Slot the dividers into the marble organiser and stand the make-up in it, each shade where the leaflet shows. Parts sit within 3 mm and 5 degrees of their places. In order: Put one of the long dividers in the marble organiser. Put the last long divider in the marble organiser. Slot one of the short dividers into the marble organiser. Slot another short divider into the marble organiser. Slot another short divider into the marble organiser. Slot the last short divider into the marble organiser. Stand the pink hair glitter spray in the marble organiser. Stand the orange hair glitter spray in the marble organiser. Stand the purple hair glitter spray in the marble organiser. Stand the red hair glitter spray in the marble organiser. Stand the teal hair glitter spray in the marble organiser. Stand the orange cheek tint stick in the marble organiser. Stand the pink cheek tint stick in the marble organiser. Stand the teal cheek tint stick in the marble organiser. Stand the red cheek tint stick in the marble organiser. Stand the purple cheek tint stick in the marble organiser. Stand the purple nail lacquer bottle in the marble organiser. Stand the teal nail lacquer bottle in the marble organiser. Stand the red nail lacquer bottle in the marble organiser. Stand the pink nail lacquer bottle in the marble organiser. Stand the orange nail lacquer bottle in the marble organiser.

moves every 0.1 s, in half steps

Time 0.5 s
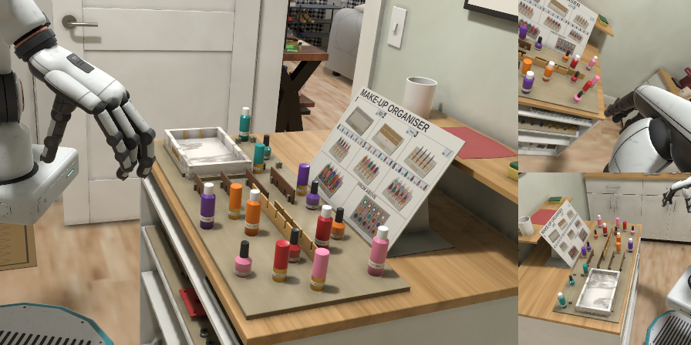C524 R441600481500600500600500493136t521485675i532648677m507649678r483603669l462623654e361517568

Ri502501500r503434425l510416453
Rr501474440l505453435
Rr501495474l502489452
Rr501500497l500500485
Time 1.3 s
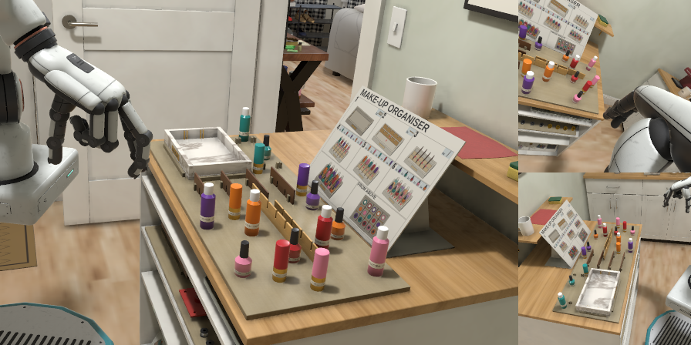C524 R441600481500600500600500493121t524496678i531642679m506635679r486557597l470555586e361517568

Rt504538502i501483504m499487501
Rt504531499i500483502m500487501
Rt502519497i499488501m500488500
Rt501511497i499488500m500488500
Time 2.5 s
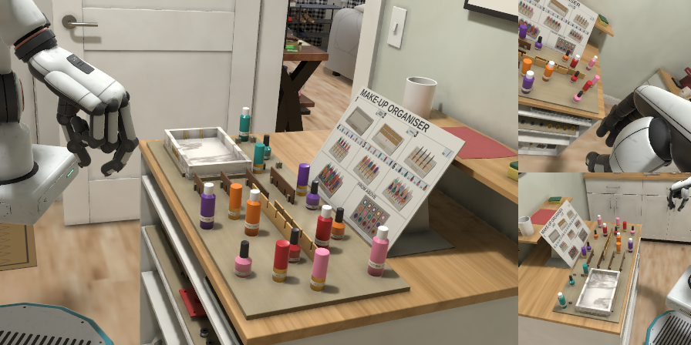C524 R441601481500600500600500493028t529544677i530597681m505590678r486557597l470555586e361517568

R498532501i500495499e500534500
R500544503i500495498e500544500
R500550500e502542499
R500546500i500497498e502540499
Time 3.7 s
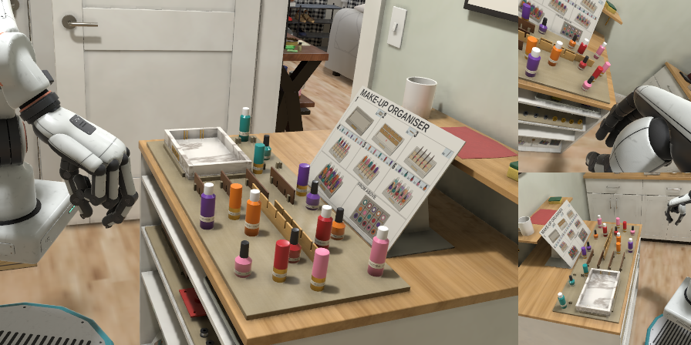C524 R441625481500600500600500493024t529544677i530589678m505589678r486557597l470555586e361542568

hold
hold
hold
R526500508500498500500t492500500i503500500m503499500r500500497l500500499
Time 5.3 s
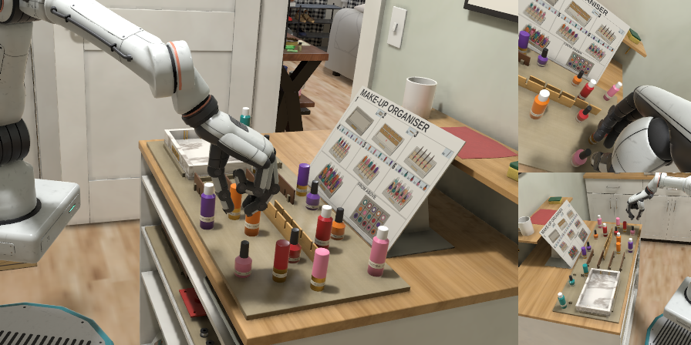C524 R505626500501600501598499518016t521548677i533585678m509585678r486557594l470556584e387547549

R603502531499488493500
R604506533499488493500
R600514531501488494500
R598526528501488494500
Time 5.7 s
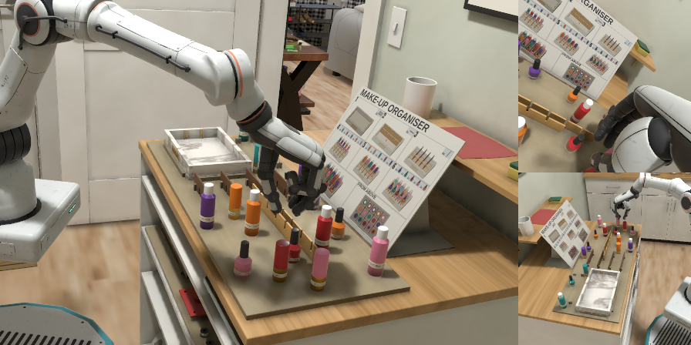C524 R525627507502600501597498526016t521547677i533585678m509585678r486557594l470556584e403555543

R592538527501490494500
R577554524501490494500
R558564519499492496500
R535562509499494496500
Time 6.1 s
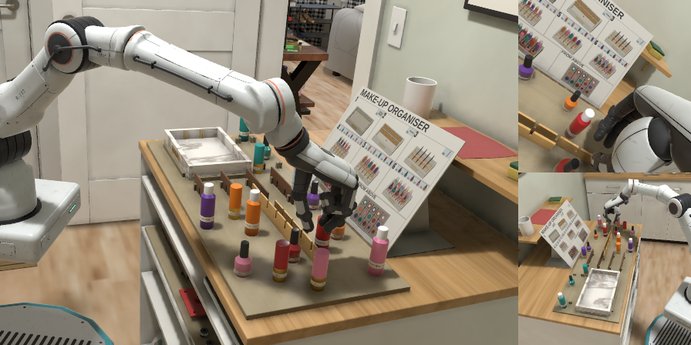C524 R543641512503600501594497534016t521547677i533585678m509585678r486557594l470556584e417567540

R514548505501496494500
R503524500
hold
R497498500499500498500
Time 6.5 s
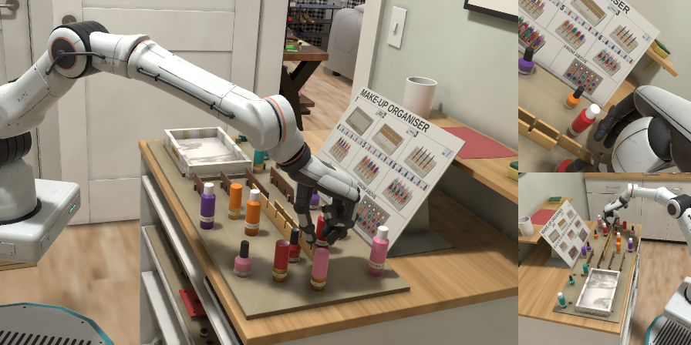C524 R544646512505600501594495535016t521547677i533585678m509585678r486557594l470556584e419569539

hold
R498500501
R498506501
R496512501
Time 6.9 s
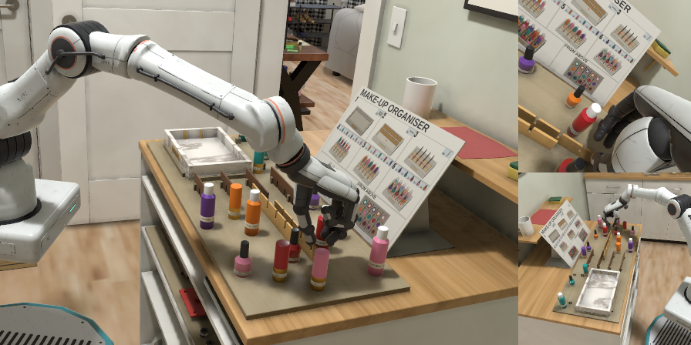C524 R544647512505600501594495535016t521547677i533585678m509585678r486557594l470556584e419569539

R496510501
hold
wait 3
R496496501
hold
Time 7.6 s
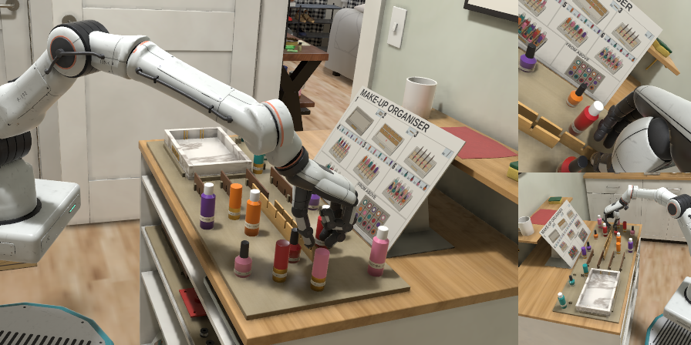C524 R543648513505600501594495535016t521547677i533585678m509585678r486557594l470556584e419568539

hold
hold
R498512501t501504500i500496500m500497500
R498526501t501506500i500494500m500495500
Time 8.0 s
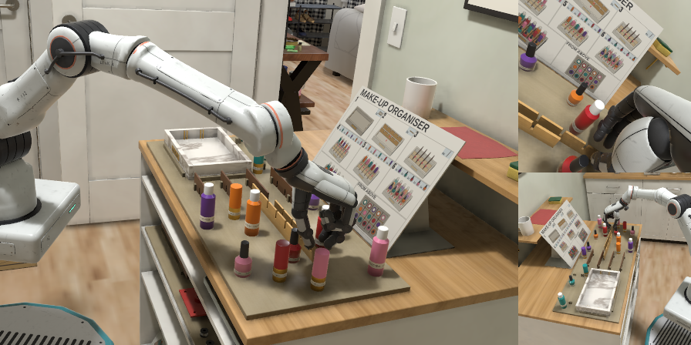C524 R543649513505600501594495535012t521550677i533583678m509583678r486557594l470556584e419568539

R498530501t500506500i500494500m500495500
R498522501t500505500i500494500m500495500
R498510501502498499500t500505500i500494500m500495500
R498504501t500505500m500495500
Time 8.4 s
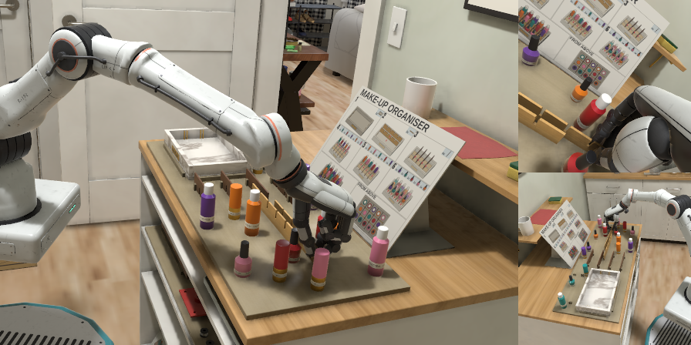C524 R544654513505600502593495536001t521554678i534577679m509577679r486557594l470556584e420570538

R497500500500500500500t500504498i500497498m500499499
Rt501510496i499495497m500497497r500501497l500500497
R498500501t502516494i498493497m500495496r500500496l501500496
Rm500494497r500500496
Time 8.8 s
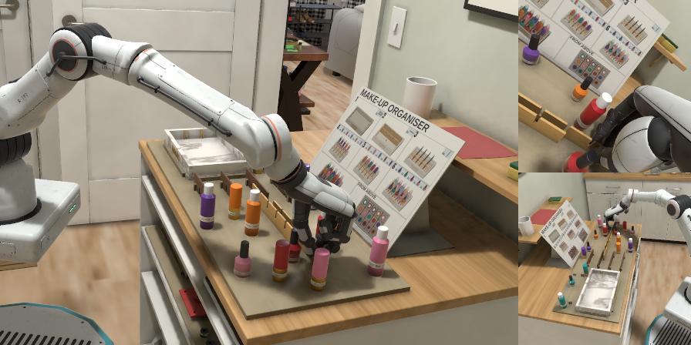C524 R543654513505600502593495536000t521556676i534576678m509577677r486557590l470556581e420570538

Ri498492497r500500496l501501496
R498494501r500500496
R498478501r500501496l500501497
R497458500r500501496l500501497
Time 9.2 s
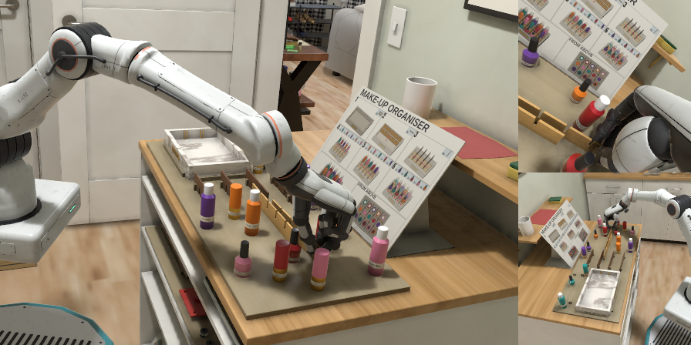C524 R543651513505600502593495536000t521556676i534576678m509577677r486558586l470557577e420569538

R497446500
R498448501r499501496l500501497
R500466500
hold
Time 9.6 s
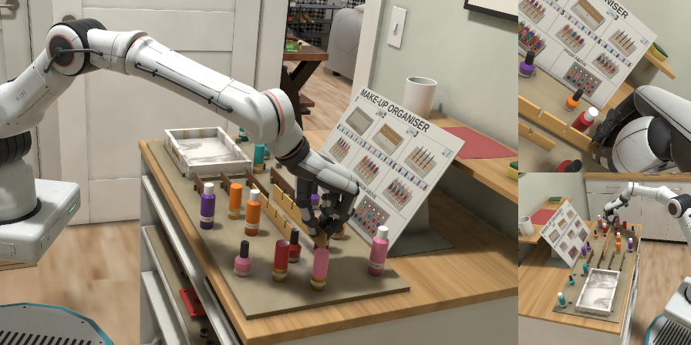C524 R543643513505600501593495536000t521556676i534576678m509577677r486558581l469558574e418568539

Rr500502498l500501498
R498498501
R497492502
R495472504
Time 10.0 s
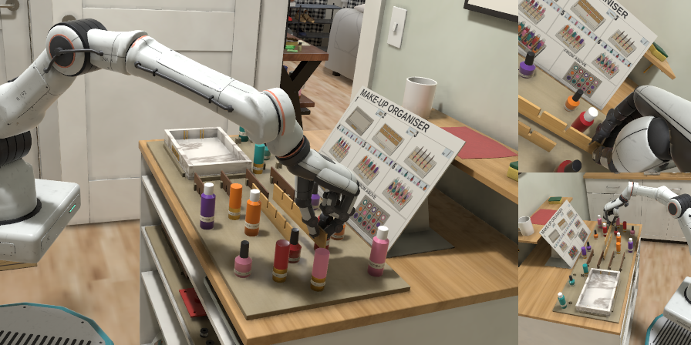C524 R543642513505600502593495536000t521556676i534576678m509577677r486560580l469559572e418568539

R493448511
R482430529
R471426548
R461436564
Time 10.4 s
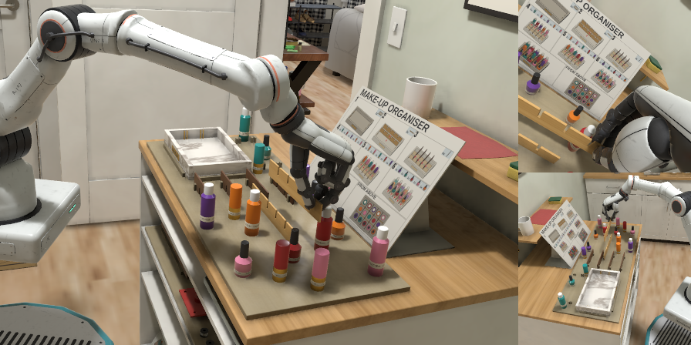C524 R539628520506600502593494535000t521556676i534576678m509577677r486560580l469559572e413562543

R452448575
R448464583501500502500
R447474585
R446484587
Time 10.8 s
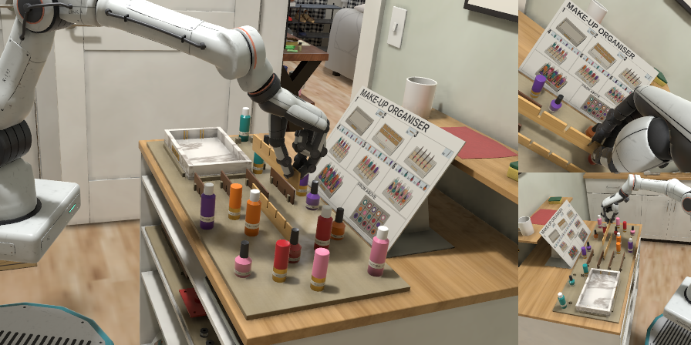C524 R528621538506600502593494535000t521556676i534576678m509577677r486560580l469559572e399551553

R445488589
R445492589
R445496589502502503500
R445498586
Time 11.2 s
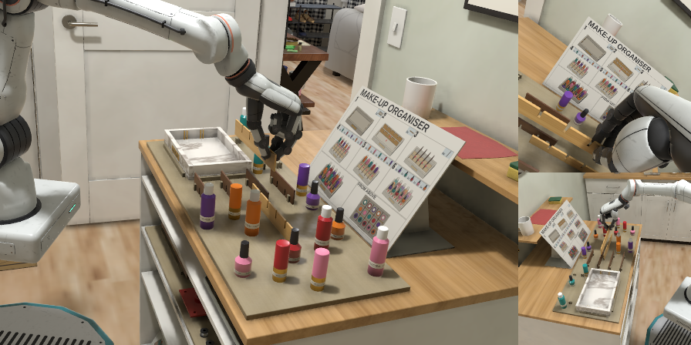C524 R516620558505600502594495534000t521556676i534576678m509577677r486560580l469559572e385545561

R445498589
R445498589
R445498589
R445498586
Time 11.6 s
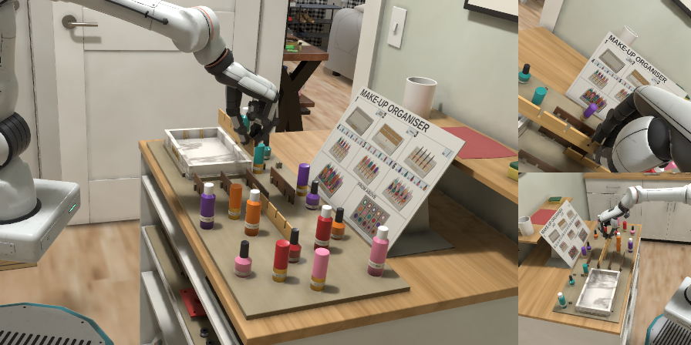C524 R504620577505600502594495534000t521556676i534576678m509577677r486560580l469559572e371542566

R445498589
R446502587t503515495r499501499
R446506587501500502500
R445512586
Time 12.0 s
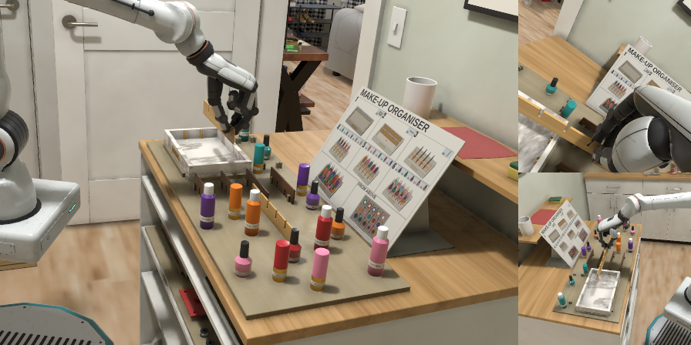C524 R492621596505600502594495533000t522556676i534576678m509577677r485561579l469559572e359542567

R445520586
R449534581
R454548574
R465560555
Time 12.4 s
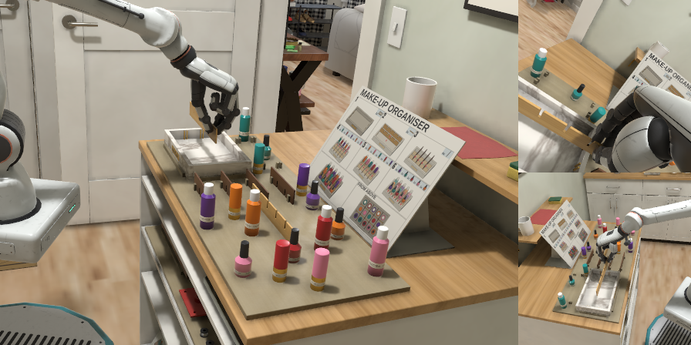C524 R481630613505600501594495534000t522556676i534576678m509577677r485561579l469559572e354542564

R477568536
R488562517504500502500
R494544505
R499520498
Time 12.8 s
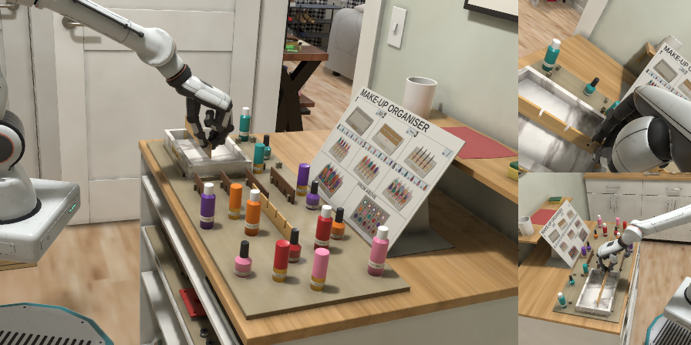C524 R479642617504600503594496534000t522556676i534576678m509577677r485561579l469559572e357542565

R499506498
hold
hold
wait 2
R500498497
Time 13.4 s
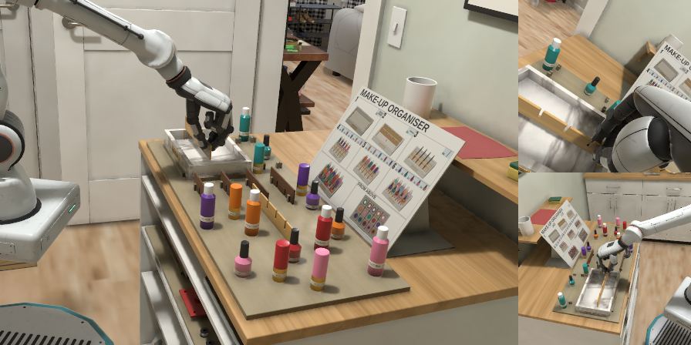C524 R479642617504600503594495534000t522556676i534576678m509577677r485561579l469559572e357542565

R501498494
hold
R499500498
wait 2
R499500498
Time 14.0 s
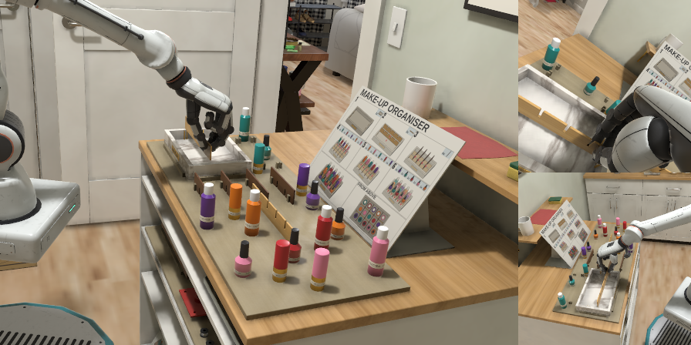C524 R479642617504600503594495534000t522556676i534576678m509577677r485561579l469559572e357542565

R500504497
R500508497
R500510500
R500512500
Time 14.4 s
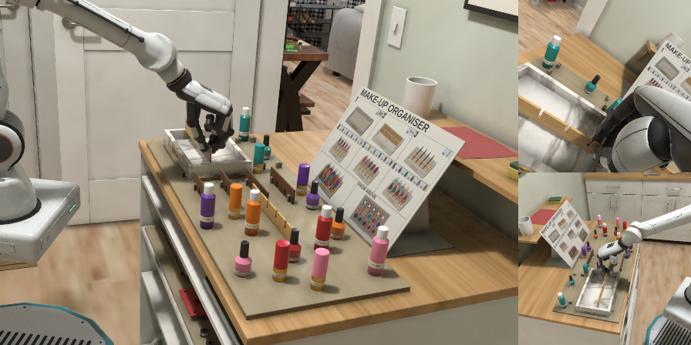C524 R479644617504600503594496534000t522556676i534576678m509577677r485561579l469559572e358542565

R499516498
R499522498
R499524498
R499522498
